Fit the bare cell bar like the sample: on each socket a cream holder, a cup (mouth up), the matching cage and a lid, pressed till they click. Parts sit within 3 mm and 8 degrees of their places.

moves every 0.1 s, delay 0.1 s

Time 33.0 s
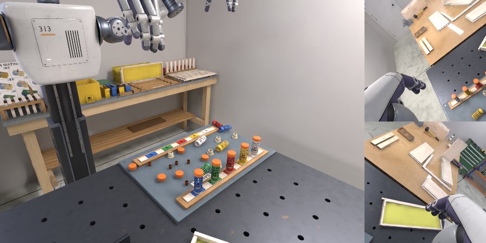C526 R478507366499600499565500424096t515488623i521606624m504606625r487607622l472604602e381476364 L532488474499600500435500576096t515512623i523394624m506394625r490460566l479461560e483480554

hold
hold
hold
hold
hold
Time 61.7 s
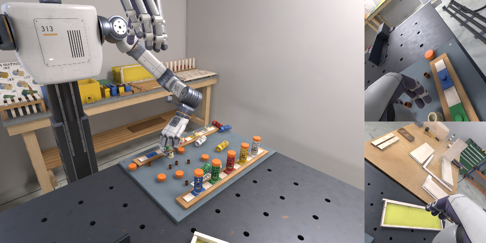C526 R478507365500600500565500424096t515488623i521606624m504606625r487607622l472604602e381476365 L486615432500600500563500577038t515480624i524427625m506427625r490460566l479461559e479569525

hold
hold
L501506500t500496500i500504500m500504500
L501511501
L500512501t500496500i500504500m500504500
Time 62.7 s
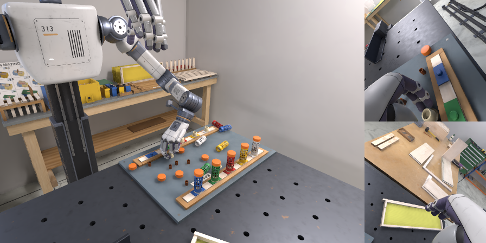C526 R478507365500600500565500424096t515488623i521606624m504606625r487607622l472604602e381476365 L486620432500600500563500577024t515473624i524435625m506435625r490460566l479461559e478570525

Lt500496500i500504500m500505500
L500499500t500502500i500504500m500505500
L500492500500498500500i500505500m500502500
L500484502500496500500i500505500m500499500
L497479508500489500500i500505500
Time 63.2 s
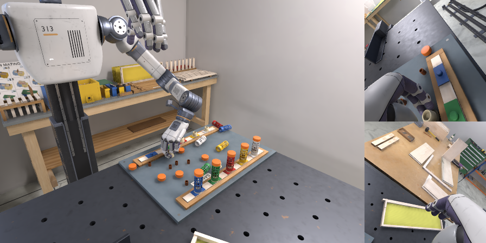C526 R478507365500600500565500424096t515488623i521606624m504606625r487607622l472604602e381476365 L486619432500600500563500578017t515473624i524441625m506441625r490460566l479461559e478570525

L494480516500482500500i500505500
L492486522500479500500t500494499i499502499m500502499
L491494524500481500500t501483496i498506497m499507497r500500498l500500498
L493502519500487500500t503475492i498510495m499511495r500500497
L496506511500493500500t504473490i497515494m499511495r500500497l501500497
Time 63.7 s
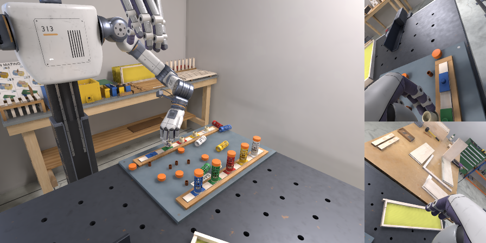C526 R478507365500600500565500424096t515488623i521606624m504606625r487607622l472604602e381476365 L483611440500600500539500592013t514471624i524444626m506441624r490460566l479461559e475566539

L499506503t503478492i497514494m500509496r500500497
L500503500t502483495i497512495m500507497r500500497l501499498
L500501500r500500497l500500498
Lr500500497l500500498
Ll500500498
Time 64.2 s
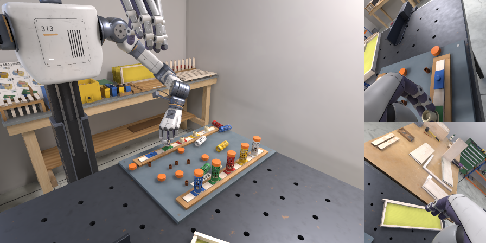C526 R478507365500600500565500424096t515488623i521606624m504606625r487607622l472604602e381476365 L482612443500600500533500594011t514470624i524444625m506443624r490460561l479460555e472565543

L500500501497500500500t503482494r500499497l500499498e494502504
L499500501492500498500
L498501502491500498500
Lr500499499l500499498
L500503500498500500500
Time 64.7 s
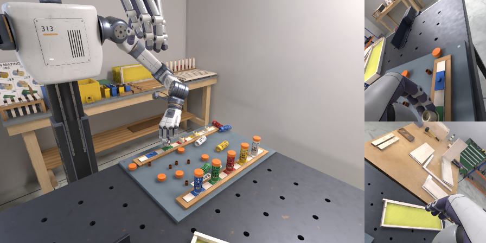C526 R478507365500600500565500424096t515488623i521606624m504606625r487607622l472604602e381476365 L482613443502600492533507594011t515470624i524444625m506443624r490459557l478459552e469565546

L500506499
L500510500r500499499
L500513501
L500515502t503481494i497512495m500507497r499499499
L500517503t503478493i497514495m500508497
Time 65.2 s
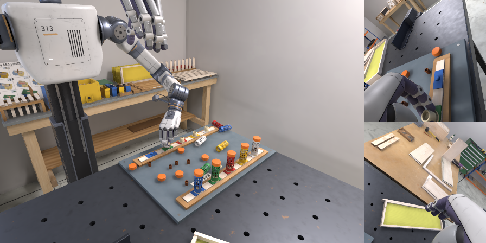C526 R477507365500600500565500424096t515488623i521606624m504606625r487607622l472604602e381476365 L482615443502599490533509594011t515470624i524445625m506443624r490458556l478458551e468566547

L501518504t503475491i497513495m500510496
L501519504t504474490i497514494r500499500
L501519504
hold
L500515502
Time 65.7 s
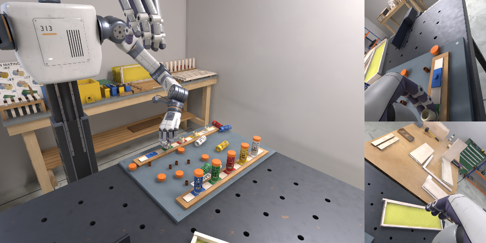C526 R477507365500600500565500424096t515488623i521606624m504606625r487607622l472604602e381476365 L482616443503599489533509594010t514468623i525444626m506442624r490457556l478458551e467566547

L500510501
L499506500
L499503500
L499501500
hold
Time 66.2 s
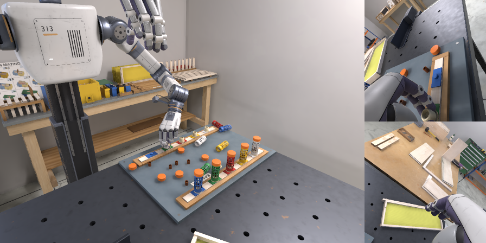C526 R478507365500600500565500424096t515488623i521606624m504606625r487607622l472604602e381476365 L482616443502599490533509594010t514468623i525444625m506442624r490457556l478458551e468566547

hold
Lt502481494i496511496m499509496
L499502500500499500500t501493498i499504499m500503499
Lt500501500i500499500m500499500
Lt500503500i501497500m500497500
Lt500504500i500495500m500495500
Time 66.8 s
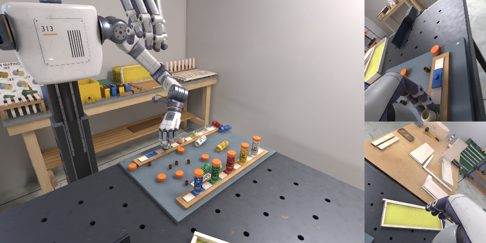C526 R478507365500600500565500424096t515488623i521606624m504606625r487607622l472604602e381476365 L482616443503599490532509594012t514470623i525443626m506441624r490457556l478458551e467566547

L500500500t501512500i501482499m500486500r500502503l500501504
L500491500501499500500t501514501i499486500m500488501r500501503l500501503
L502481499500496500500t501513501i498491500r500502506l501502505
L510479495500488500500t500501501r500501504l500500503
L518485490501479501500t500496500l500499503
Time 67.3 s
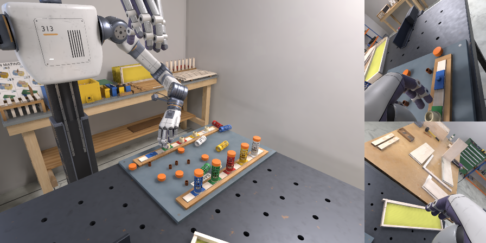C526 R478507365500600500565500424096t515488623i521606624m504606625r487607622l472604602e381476365 L482613443503600490530508595041t515484624i525427626m506428625r490458560l478460554e468565547

L525492485501470501500r500500502l500500502e487521484
L528497483501464501500t500497500r500500502e479529478
L527500484501462501500r500500502e476532472
L525500485501462500500r500500502l501500501e475531466
L523500486501462500500
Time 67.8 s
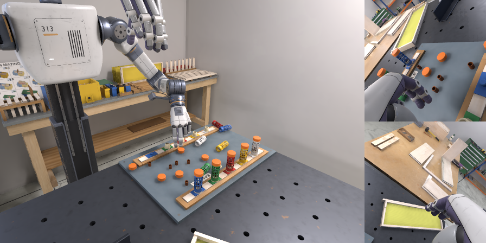C526 R478507365500600500565500424096t515488623i521606624m504606625r487607622l472604602e381476365 L494608436505600494479507598037t515479624i524427626m506427625r490459564l478460558e462575539

L523500487501462501500
L522500487501461501500l500501501
L522501487501461501500
L521501487501462501500
L522500487501462501500e491507447
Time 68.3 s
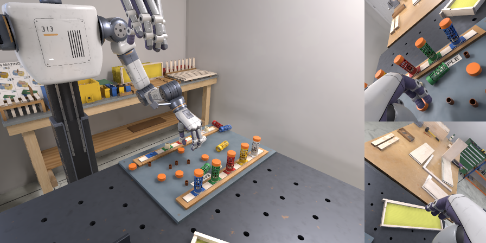C526 R478507365500600500565500424096t515488623i521606624m504606625r487607622l472604602e382476365 L506608430505600499422505563037t515479624i524427626m506427625r490459565l478461559e450588517

L521500487501462501500e504499452
L522501486500462501500e516493457
L523501486500463501500e526487462
L525500486500462501500e525484458
L527499487499462501500e518482451
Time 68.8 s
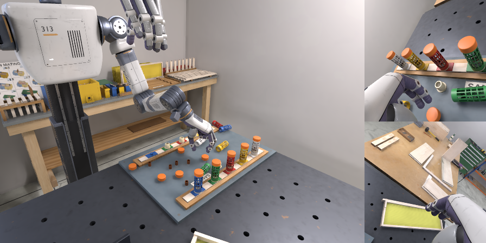C526 R477507365500600500565500424096t515488623i521606624m504606625r487607622l472604602e382476365 L517609424502600501400502501037t515479624i524427626m506427625r490459565l478461559e454587494

L527501485499463501500e511479447
L526505485499466501500e510476449
L523510486499471500500e511475456
L515516492499481500500
L507518497500490500500
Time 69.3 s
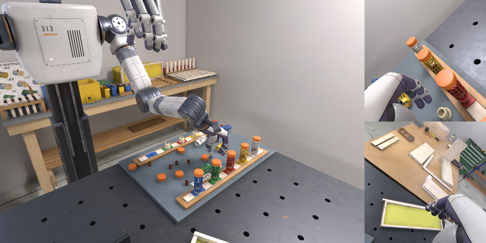C526 R477507365500600500565500424096t515488623i521606624m504606625r487607622l472604602e381476365 L530610417500600500418500443037t515479624i524427626m506427625r490459565l478461559e462576469

L501513500
L499504500500499500500
L499500500
hold
L500501500
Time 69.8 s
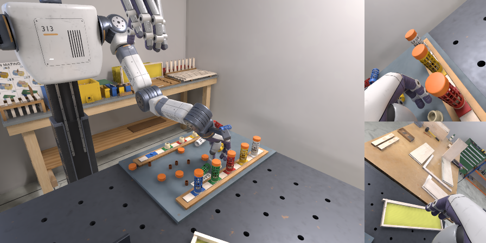C526 R478507365500600500565500424096t515488623i521606624m504606625r487607622l472604602e382476365 L532615416500600500424500435037t515479624i524427626m506427625r490459565l478461559e462574466

hold
L500501500t500495500i500506500m500505500
L501506500
L501511500i500506500m500505500
L501511500t500496500i500506500m500505500
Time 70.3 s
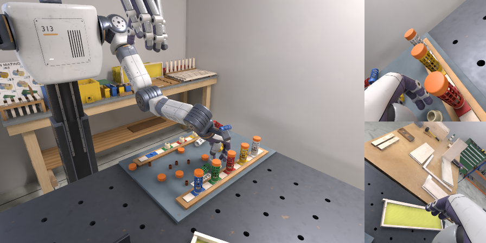C526 R478507365500600500565500424096t515488623i521606624m504606625r487607622l472604602e381476365 L532616416500600500424500435029t515476624i524431626m506431625r490459565l478461559e462574466

L501508500t500496500i500506500m500505500
Lt500496500i500506500m500505500
L500501500t500496500i500506500m500505500
Lt500496500i500506500m500505500
Lt500498500i500507499m500505500
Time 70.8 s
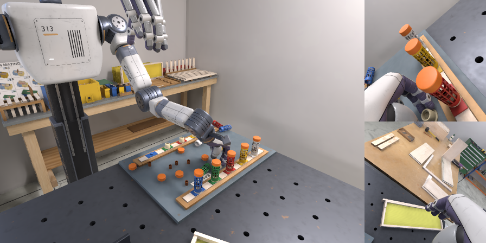C526 R478507365500600500565500424096t515488623i521606624m504606625r487607622l472604602e381476365 L532620416500600500424500435016t515470624i524440626m506438625r490459565l478461559e462574466

Lt500494498i499504498m500503498
L500499500t502482494i498507497m500507496r500500498l501499498
L498489500500502500500t503472489i497510495m499511494r500500497
L493479501500506499500t503472489i497512495m499514493l501499497
L477478506500514499500i497513495m499515493r500500497
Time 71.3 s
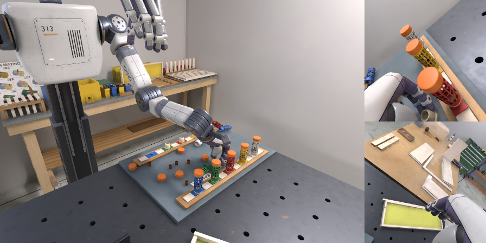C526 R478507365500600500565500424096t515488623i521606624m504606625r487607622l472604602e381476365 L532618416500600500423500436012t515468624i524443625m506439626r490459564l479460558e462574466

L460483510500523500500t504475490m500516492r500500497l500500498
L449490513500530500500l500500498
L446496513500534500500r500500497l500500498e478526554
L446500513500536500500e488518559
L449501512500536501500r500499497l500499498e494511558
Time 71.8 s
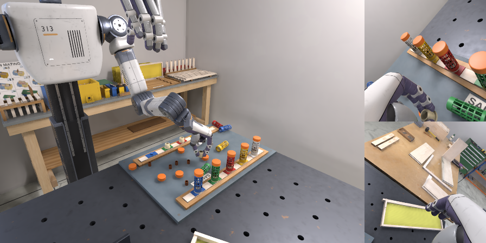C526 R477507365500600500565500424096t515488623i521606624m504606625r487607622l472604602e381476365 L513610420501600500404501472011t514467623i523444625m507439626r490459560l479460554e452586485

L450501512501537501500e495506555
L450501512501536501500e496502552
L448500512500535500500m498517491r500499499l500499498
L446500513500533501500
L451500511500527501500
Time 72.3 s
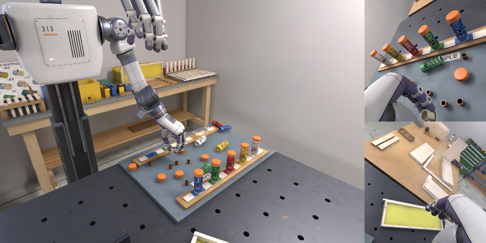C526 R478507365500600500565500424096t515488623i521606624m504606625r487607622l472604602e381476365 L486611426501600500406501535010t514467623i523444625m506439626r490458557l478459552e449589512

L459501509500521501500
L472505506500513501500
L484508504500507500500
L493506502
hold
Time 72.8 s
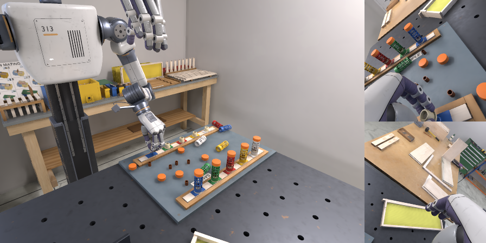C526 R478507365500600500565500424096t515488623i521606624m504606625r487607622l472604602e381476365 L468612430500600500423500563010t515466623i523444625m504439626r490458556l478458551e447587526

hold
L500501500500500501500
Lt502476491r499499499
hold
L499500499499500497500
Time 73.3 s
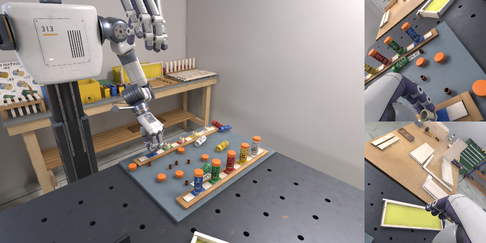C526 R478507365500600500565500424096t515488623i521606624m504606625r487607622l472604602e381476365 L467613430500600500423500564010t515466623i523444625m504439626r490457556l478458551e446587526

L496500498497500492500
L495500498497500491500
L497501499
L499503499
L500508500
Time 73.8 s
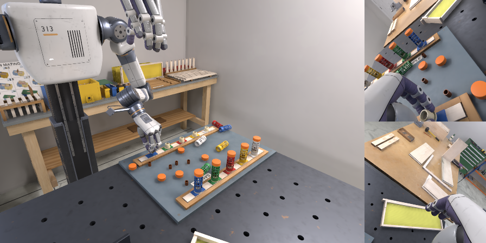C526 R477507365500600500565500424096t515488623i521606624m504606625r487607622l472604602e381476365 L466613429509600497424509564010t515467624i523444625m504439626r489457556l478458551e444587527

L500511500e501499503
L500513501i498512495m501517490e501499504
L500513501e499499504
L500516502e497499504
L500517502e498499504
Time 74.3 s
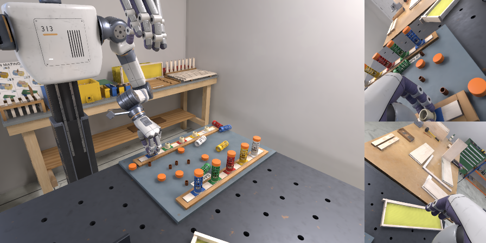C526 R477507365500600500565500424096t515488623i521606624m504606625r487607622l472604602e382476365 L466616429510599496424510564010t514466623i523444625m504439625r489457556l478458551e444587528

L500517502t504475490i498513495m502515494e498500504
L500517502e498500503
Le498500503
L499514500
L500509499502500502500
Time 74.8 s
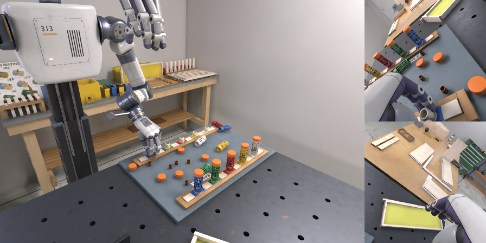C526 R477507366500600500565500424096t515488623i521606624m504606625r487607622l472604602e382476365 L466617430511599495424511563009t516466623i525445625m506438625r489457556l478458551e444587529

L500505499
L500502499
L500501498
hold
L500501499
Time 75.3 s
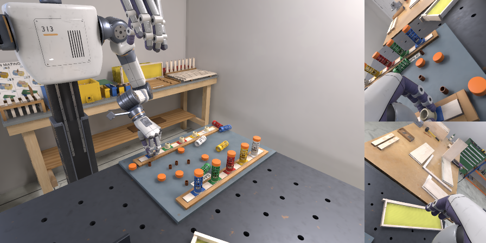C526 R478507365500600500565500424096t515488623i521606624m504606625r487607622l472604602e381476365 L466616429510599497423509563009t516466623i525445625m507438626r489457556l478458551e444587528

hold
hold
L500501499500500500500t501487496i498506498m499508497
L500501499500499500500t500499500i500499500m500500501
Lt500502500i500498500m500498500
Lt500504500i500496500m501495500
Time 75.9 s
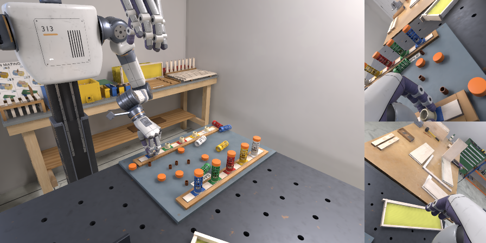C526 R477507365500600500565500424096t515488623i521606624m504606625r487607622l472604602e381476365 L466616429510599497423509563011t516467624i525444626m506438627r489457556l478458551e443587528

Lt500510500i501486500m500490499r500501502l500501501
L500499500t500525500i500473500m500480499r501503503l501503503
L500490500t500534500i500467500m500472499r500501505l500501504
L503480498t500523500i498477499m500479499r500501504l501501503
L517478486501498502500t500510500i498489499l501501506
